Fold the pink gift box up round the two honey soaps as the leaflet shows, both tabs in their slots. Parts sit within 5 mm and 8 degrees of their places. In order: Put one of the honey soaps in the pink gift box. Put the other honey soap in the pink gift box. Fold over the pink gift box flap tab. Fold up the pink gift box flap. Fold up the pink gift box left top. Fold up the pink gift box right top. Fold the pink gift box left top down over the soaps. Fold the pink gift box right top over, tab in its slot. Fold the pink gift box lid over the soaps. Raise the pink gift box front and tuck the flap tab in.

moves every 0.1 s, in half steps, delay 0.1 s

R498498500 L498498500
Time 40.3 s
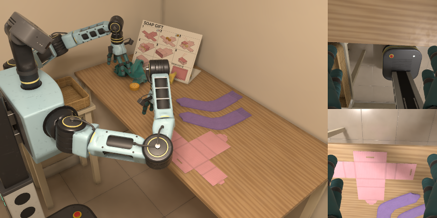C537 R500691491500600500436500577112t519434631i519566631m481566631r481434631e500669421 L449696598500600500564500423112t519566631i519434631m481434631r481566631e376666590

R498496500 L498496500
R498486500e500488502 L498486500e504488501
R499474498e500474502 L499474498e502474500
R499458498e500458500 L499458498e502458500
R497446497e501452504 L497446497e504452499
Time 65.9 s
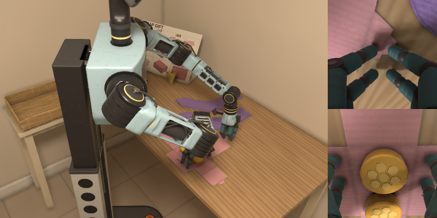C537 R543753498500600500420500440111t518437631i519564631m481564631r481437631e532663431 L584751533508599489554505584014t518517632i519486631m481487631r481513631e520660570

Rt500502500 L491500494509498496500
R499512498500500500500 Lt500496498
Lt500494498
Rt500502501m500496501r500502501 L497500497500500500500i500503499m500503499r500496499
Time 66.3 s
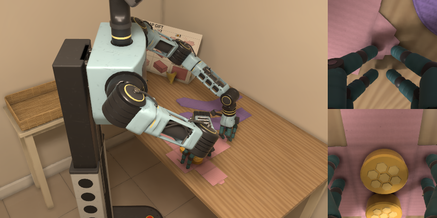C537 R543753498500600500420500440111t518437631i519564631m481564631r481437631e532663431 L584751533510599493554500584016t518518632i519486631m481487631r481513631e520660570

Lt501491497i500508497m500508497r500492497
Ri500495502m500495501 Lt501489496i500512495m500512495r500488495
L495500497i500509496m500509496
L493498494t501496499i500494502m500494502r500507502
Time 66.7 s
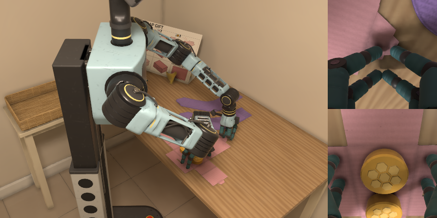C537 R543753498500600500420500440111t519437631i519564631m481564631r481437631e532663431 L584751533510599493554500584005t518517631i519496627m481494628r481506628e520660570

Ri500494502m500495502 L491498494502500499500t501495500i500491504
Rr500501501 Lm500493503
L493500494502498499500t501493498
Rm500494502 L495500497t501491498i500498501
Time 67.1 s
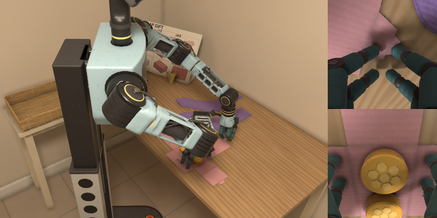C537 R543753498501600500420500440111t519437631i519564631m481564631r481437631e532663431 L584751533511599494555498584015t518519633i519488630m481487631r481513630e520660570

Ri500494502 Lt501490497
Li500498501
R499500498500500500500i500493502 L499498498500500500500t501489496
Rm500494502 Lt501488496
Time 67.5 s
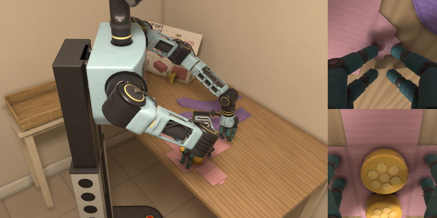C537 R543753498500600500420500439110t519437631i519564631m481564631r481437631e532662431 L584751533512599495554498584015t518518633i519487631m481486631r481514631e520660571

L499500498t501488495i500498501
Lt500488495
R499502498t499500500
Ri500496501
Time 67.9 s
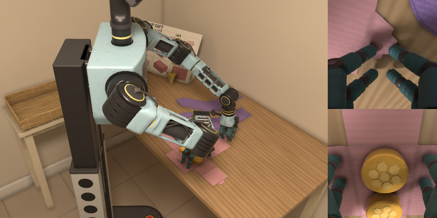C537 R543752498500600500420500439107t519438632i519561632m481562632r481438632e532662430 L584751533512599495555497584014t519515631i519484632m481486631r481514631e520659571

R498510500i500497501m500497501 L490502491504498499500t500489496i500501500
R498516500r500499500 L487504487509498496500
R497516497502500500500i500498501 L485504486514498493500i500502500
R497516497t500499500i500498501m500497501 L487504487516498491500t501488495i500501500
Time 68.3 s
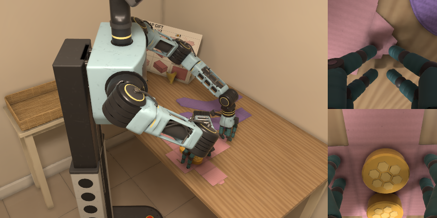C537 R543752498500600500420500439107t518438632i519562632m481562631r481438632e532662431 L584751533515599500554492584014t518517632i519486631m481486631r481514631e520659570

L489502487512498493500
Rt501499499r500499499 L490500490507498496500t501486494
Rm500498501 L490500491t501485494i500499500
Ri500499500 L490498491495498503500t501484494
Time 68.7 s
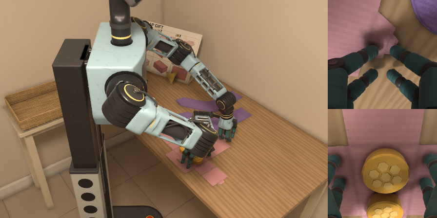C537 R543753498500600500421500439108t519438631i519562632m481562631r481438631e532662431 L583750532519598506554484583014t519516631i519487631m481486631r481514631e520660570

Rr500498500 L490498491490498508500
Rt500498500r500498500 L491498494485498511500t501485494
L491502494483500510500t500487495
L499496498486500507500t499504502
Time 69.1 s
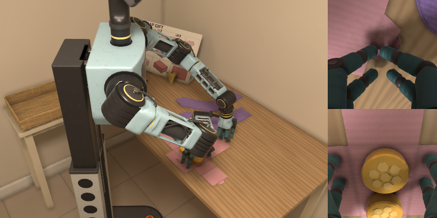C537 R543753498500600500421500439108t519437631i519561631m481562632r481437631e532663431 L582750531514599500554492584000t519502626i519486631m481486631r481514631e520659571

Ri500500501m500499500 L500490502486500509500t499511505
Ri500501501 L505484505483498510500t499512505
L519486517481500512500
Ri500501500 L531494526481500512500t500503501
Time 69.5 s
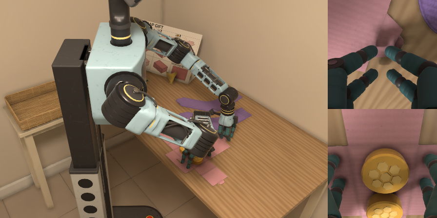C537 R543753498500600500421500439109t519437631i519562632m481562631r481437631e532663431 L582748532508599491554503584011t518513631i519486631m481486631r481514631e519659572

Rr500498499 L528512523488500506500
Ri500501499m500500501 L514524509498500500500
Ri500502499m500500501 L502524500505500497500
Rm500499500
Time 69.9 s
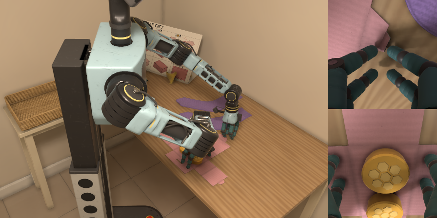C537 R543753498500600500421500439109t519437631i519562631m481563632r481437631e532663431 L586751534506599486554508584011t518514631i519486631m481486631r481514631e521660569

Rm500499500
hold
Rm500499500
Ri500502500m500499500 L498502500
Rm500500501r500497500 L491502496502498499500t500501500
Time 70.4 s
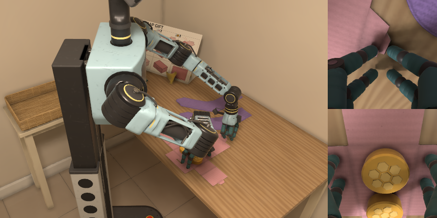C537 R543753498500600500421500439109t519437631i519562631m481563631r481437631e532663431 L586751534506599488554507584011t518513631i519486631m481486631r481514631e521660568

R499512498m500500501 L481502492507498496500
L478502489514498491500
Rm500500499r500497499 L478502487522500487500
Ri500502499 L484502488524500485500i500498501
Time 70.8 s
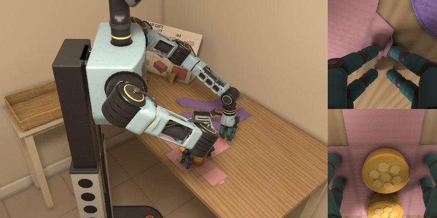C537 R543752498500600500421500439109t519437631i519563631m481563631r481438632e532663431 L583751533511599495553498585011t518516631i519488630m481486631r481514631e520660570

Rt499498499 L488500489522500487500t501498500
Ri500502499 L490500491i500496502
Rr500496498 L492498492t501497500i500494503
Rm500500501 L491498494495500503500
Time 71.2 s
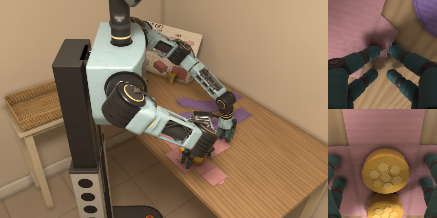C537 R543753498500600500421500439111t518436631i519563631m481563630r481438631e532663431 L582751532517598504553487584011t519516632i519489630m481486631r481514631e520660571

R497512497t500499500i500502500 L491498496488500507500t500496499i500494502
L491500496483500510500i500494502e501494506
Rt501500500i500502500 L493500496483500510500t500496498
L495500497484498509500t500496498
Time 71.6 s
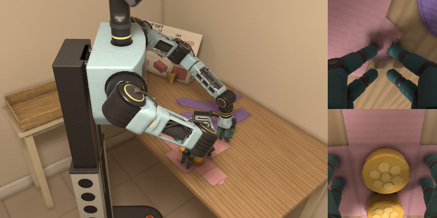C537 R543753498500600500421500439111t518436631i519563631m481564631r481437631e532663431 L581751532512599497553496584015t519516632i519484632m481486631r481514631e519659572

L495502497486498507500t500495498
L497504497490500506500i500501500
Rm500499501r500497500 L498506500493500504500i500502499
Rt500501501
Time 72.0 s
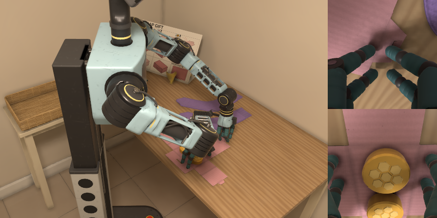C537 R543753498500600500421500439111t519436631i519563631m481564631r481436630e532663431 L580751531508599490553504585012t519511630i519483632m481486631r481514631e519659572

Rr500498500 L500504500498500501500t500501501i500502499
Rm500499500r500499500 L500488502498500501500t500502501i500502499
L503472505497500503500t500503501i500502499
L515470514491500504500
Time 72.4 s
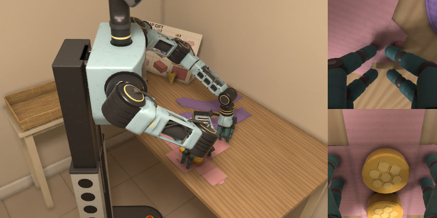C537 R543753498500600500421500439111t519436631i519563631m481563631r481436631e532663431 L580749531507599488553507585010t519512630i519485631m481486631r481514631e519659573

Rr500499500 L528482521488500507500t500502501
Rt500501500i500502499r500500499 L526504520488500507500
L516522510
Rt500502500 L503524503
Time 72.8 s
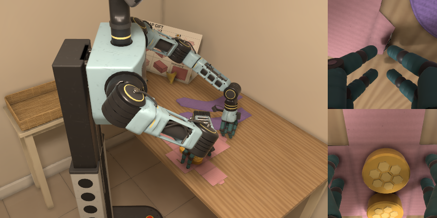C537 R543753498500600500421500439111t519436631i519564631m481564631r481436631e532663431 L584749535502598482552514584012t519514631i519486631m481486631r481514631e520659571

hold
hold
Rm500498501r500500501
hold
Rm500497501
